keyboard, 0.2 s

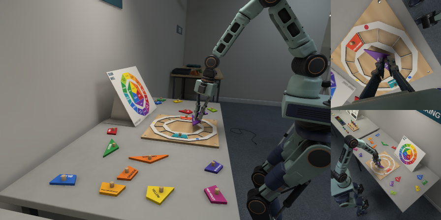R 190 345 1054, -14 99 2, 80 13 -59, 12. Base. Camera 427, 1 29 96, 100 -4 0

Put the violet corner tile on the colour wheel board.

> f3 s13 e4 x12
